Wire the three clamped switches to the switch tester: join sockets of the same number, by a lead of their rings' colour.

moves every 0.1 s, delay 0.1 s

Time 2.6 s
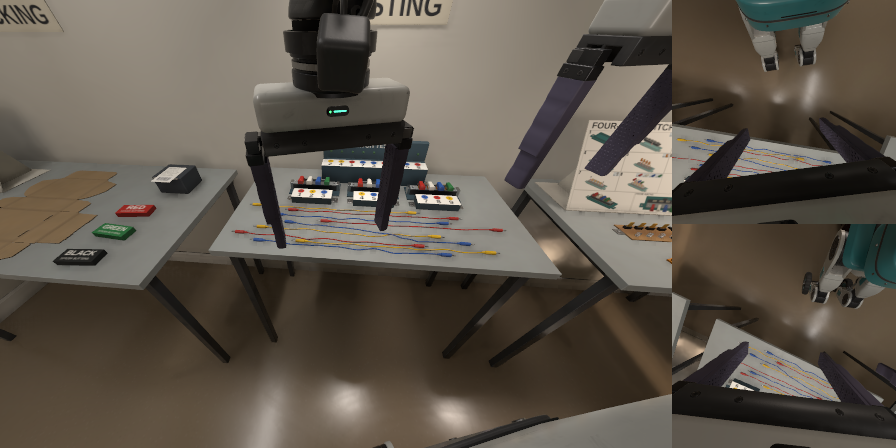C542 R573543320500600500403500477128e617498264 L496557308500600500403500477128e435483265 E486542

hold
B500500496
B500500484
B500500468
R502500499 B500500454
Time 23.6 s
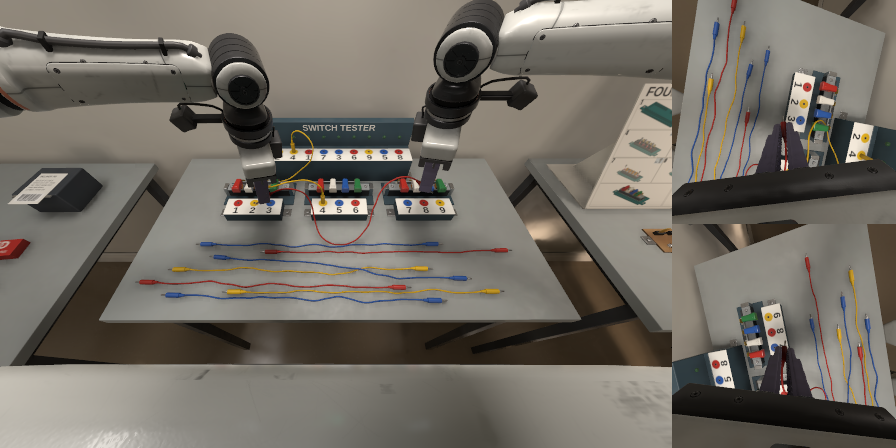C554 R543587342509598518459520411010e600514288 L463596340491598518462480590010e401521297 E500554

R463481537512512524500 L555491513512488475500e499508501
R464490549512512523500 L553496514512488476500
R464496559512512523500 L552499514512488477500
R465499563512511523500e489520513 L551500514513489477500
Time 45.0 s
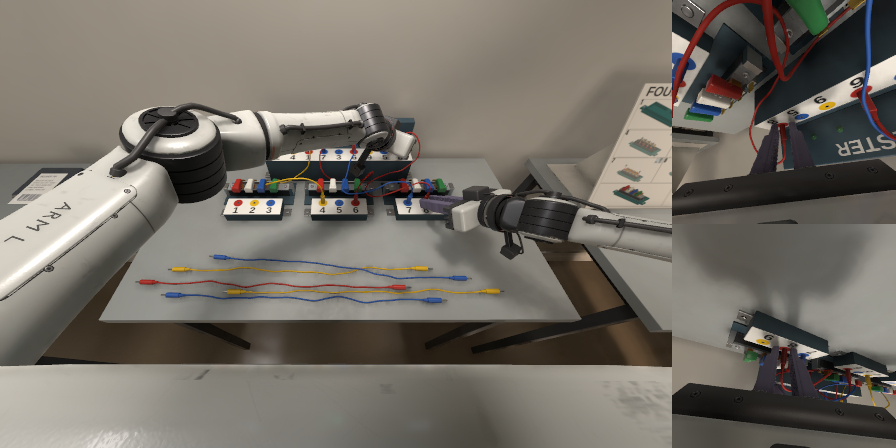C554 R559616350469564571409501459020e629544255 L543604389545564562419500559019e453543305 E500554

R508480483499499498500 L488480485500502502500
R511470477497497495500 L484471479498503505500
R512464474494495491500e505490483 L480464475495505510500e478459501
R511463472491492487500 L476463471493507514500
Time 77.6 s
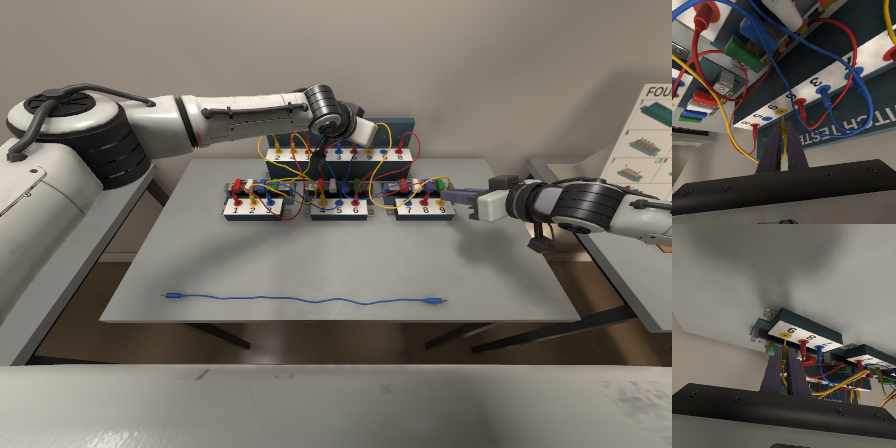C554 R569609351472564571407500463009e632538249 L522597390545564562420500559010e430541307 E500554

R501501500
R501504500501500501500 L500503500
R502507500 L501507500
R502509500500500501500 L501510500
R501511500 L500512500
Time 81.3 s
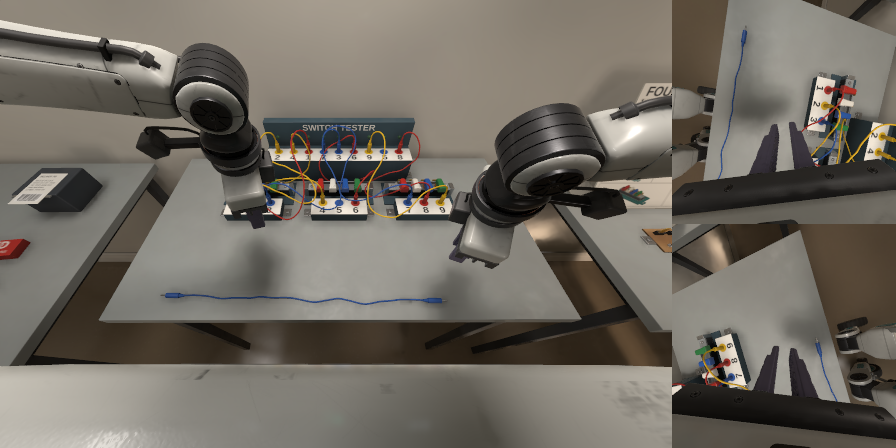C554 R555601302526596513462522410019e605516285 L451598317479597513473481594020e394514290 E500554

R481512478488489484500 L443517459490509519500
R481513478488488484500 L445518460490509519500
R482514480489489484500 L448520463490509519500
R486518485490490485500 L459522471491508518500e507511509
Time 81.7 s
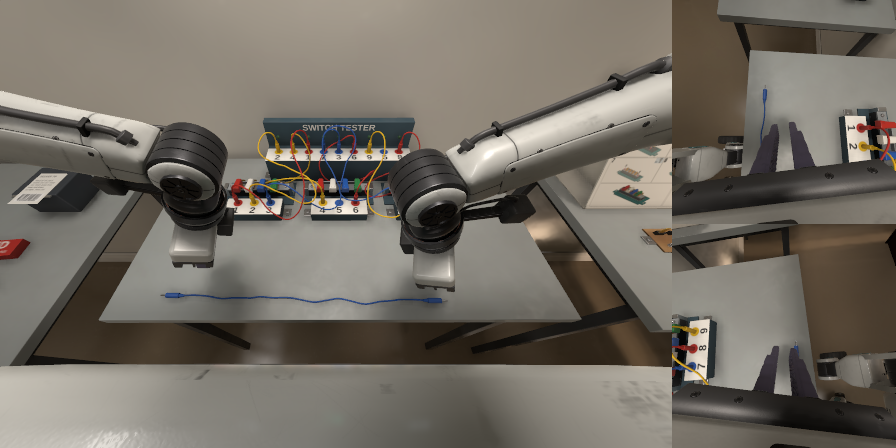C554 R547607292548588502483512402019e579518300 L427605300454589505491490599020e389518288 E500554

R491521490491491487500 L472524480492507515500
R497520495493493490500 L485521489494505511500
R500516498495495494500 L494516496496503507500
R501509499 L499509499498502504500
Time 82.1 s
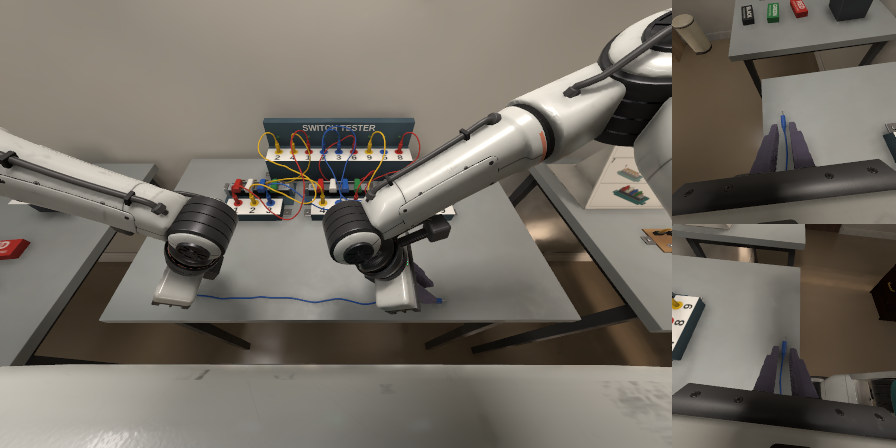C554 R543615288564577498496501400019e564527305 L416615292437578502502499600020e395523294 E500554

R500503500 L500503500
hold
R500500500500500500500
R502502500 L499502500
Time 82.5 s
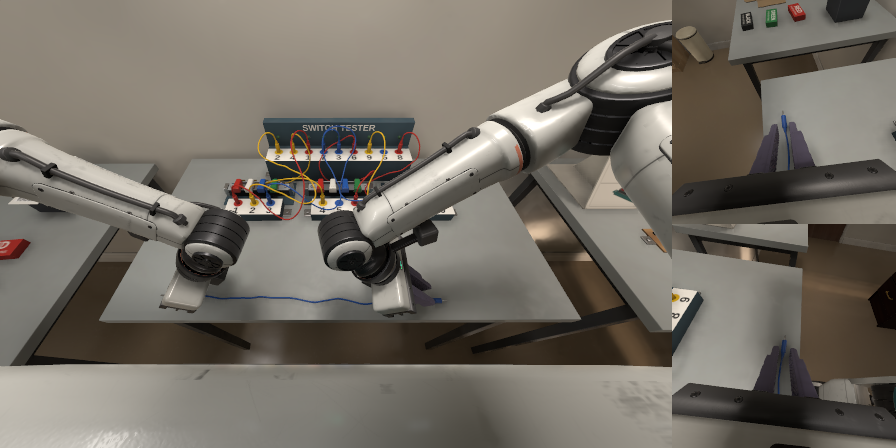C554 R543616288564577498497500400019e564528305 L416616292435576502503500600020e397524295 E500554

R511512500 L489512500
R519522499 L480521500
R517521500 L483520500
R509513500500500500481 L490513500500500500480e490511495
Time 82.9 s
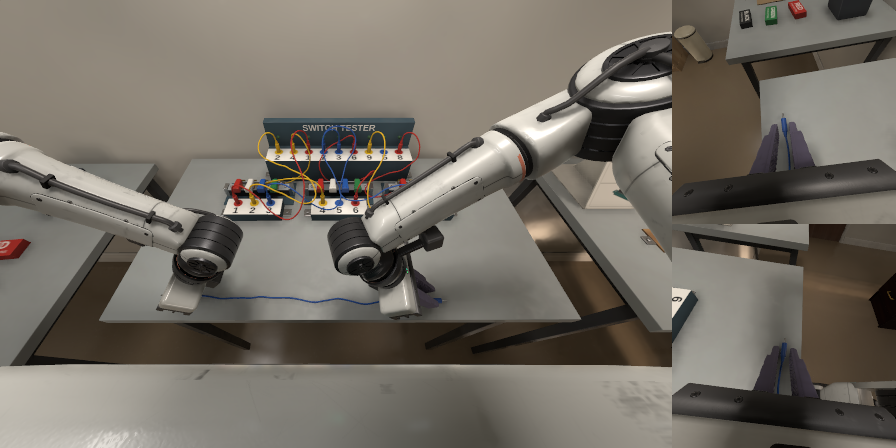C554 R549623288564577498497500400019e567532305 L411622292436576501503500600020e393528293 E500554

R504505500 L496506500
R501502500
hold
hold
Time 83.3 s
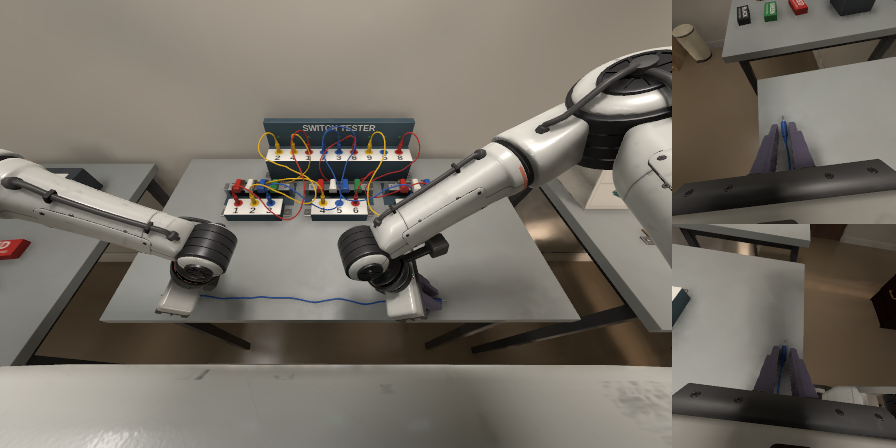C554 R550624288564577498497500400010e568532305 L409625292436576502503500600012e391530292 E500554

R501502500
R501501500 L500500501
R499496500 L502495501
R496488502501501501500 L505487502501500499500
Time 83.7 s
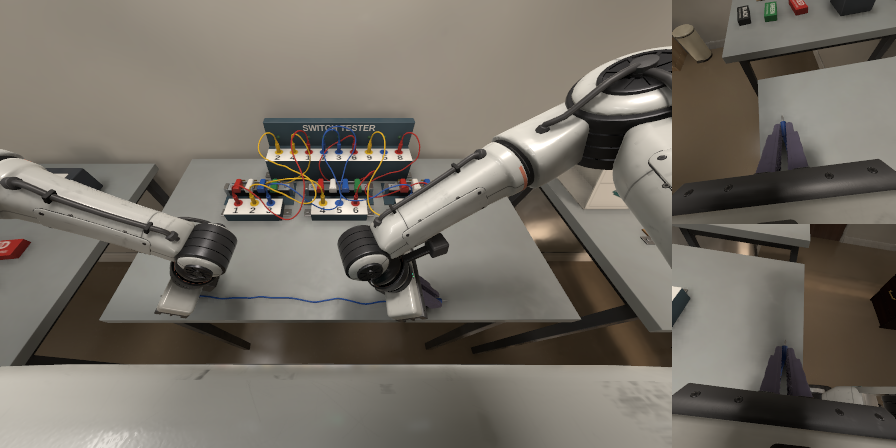C554 R550624288564577498497500400009e568532305 L409624292436577502503500600009e391529292 E500554

R493475508503503504500 L510475506502498495500
R491466516505505508500 L516467513504495491500
R491462528508508514500e535465486 L523463522507492486500
R491461540511511519500e546466479 L530464529510490481500
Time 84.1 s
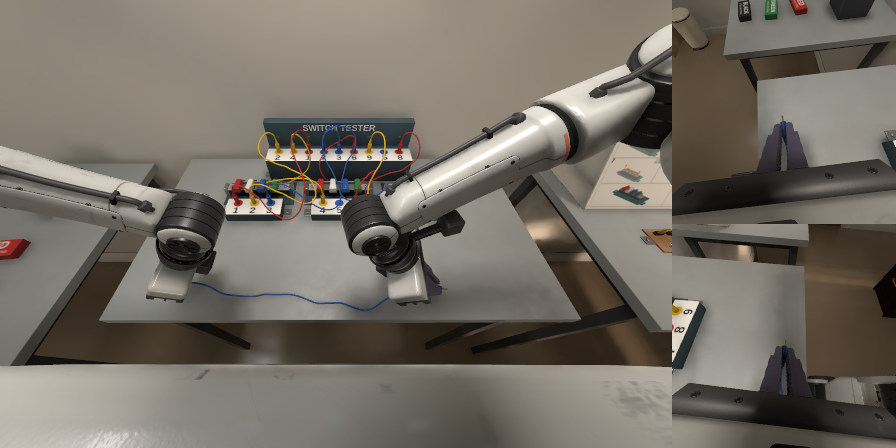C554 R547611295554584500489507401009e577521301 L416611298446584503495494600009e386521286 E500554

R491462549513512522500e549475475 L539470532512488477500
R491464555513512522500e545485475 L546476532512488476500
R490466559514513522500e538493477 L552481533512488477500
R490467560514513522500e531498480 L556484532512488477500
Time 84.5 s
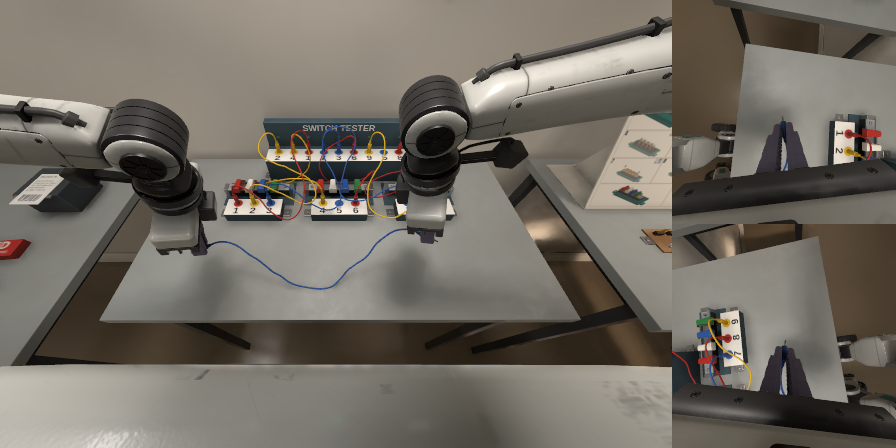C554 R543595319524596510466519408009e596513291 L436599312477597512473482595009e382517281 E500554

R490468561514512522500e524501484 L558485532512488476500
R490470562514512523500e520505487 L559486533512488476500
R490478564514513523500e516511492 L559490535512488476500
R491486567515513523500e512515496 L560494538513488475500
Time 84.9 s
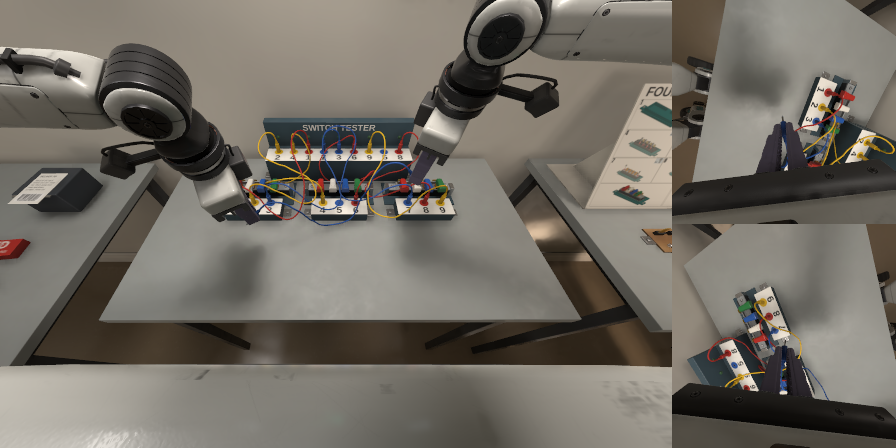C554 R539582346495596528442520421009e605515286 L461593326507596527449480584009e386517285 E500554

R490493569515513524500e508519500 L560497541513488474500
R490498569515513524500e505524503 L560499541513488475500
R491502567514513523500e501524505 L558501540513488476500
R493506561514512522500e498525507 L552505537512489477500
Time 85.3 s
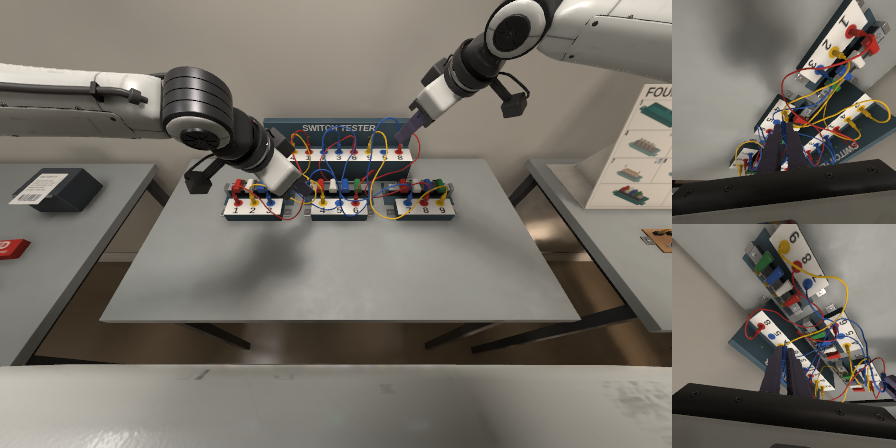C554 R536580376472581551422512438009e606524287 L487592343533581548429488569009e393524293 E500554

R494514545511510518500e499524505 L539514528510491481500
R495523529508508513500 L525522517507494486500
R496531514506505509500 L512530508505496491500
R496535503504503505500 L504534502503498494500
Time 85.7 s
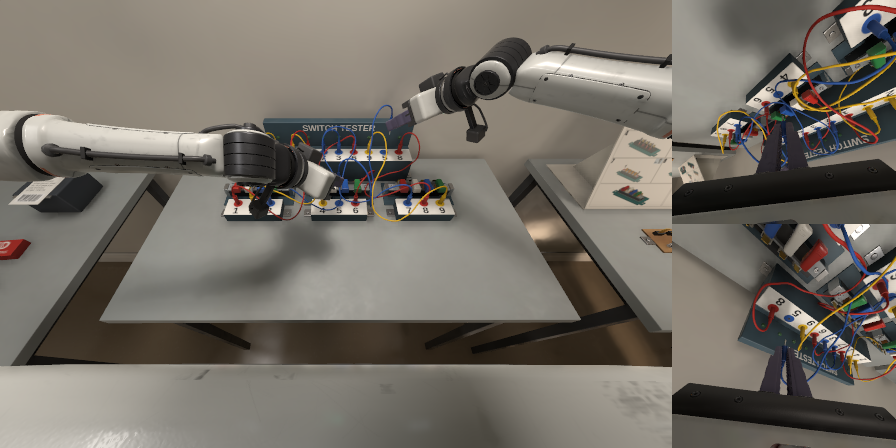C554 R534588390463567565414502449009e606534289 L500601352544567559421498561009e398539297 E500554

R498529499502501503500 L501528500502498496500
R498519499501501502500 L500518500
R499509500 L500509500
L500503499501500500500
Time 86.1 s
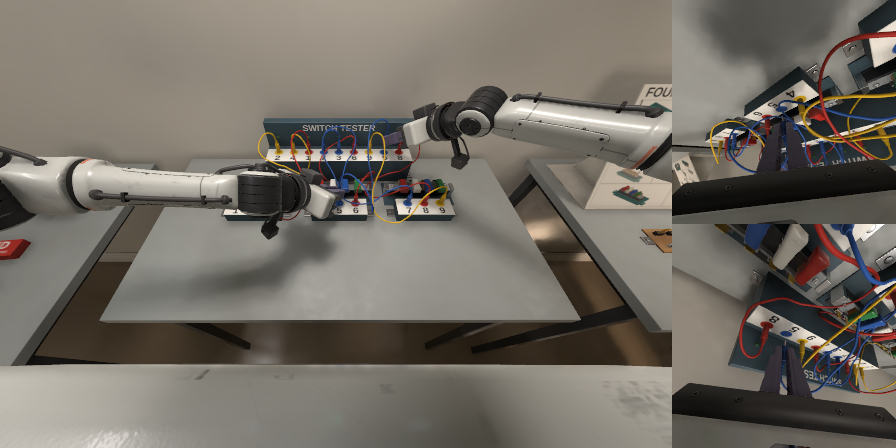C554 R534597390463564567413501451009e606539288 L500609352545564561420500559009e398548296 E500554

R500500499
L500500500500500500500
L500500500
hold
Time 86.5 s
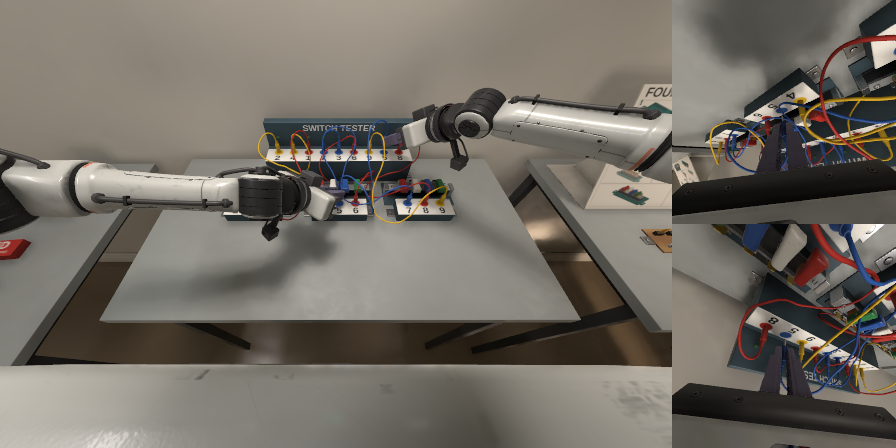C554 R534597390463564567413501451009e606539288 L500609352546564562420500559009e398548296 E500554

hold
L498502501
L496504501
L496505501e498499499
L499505500
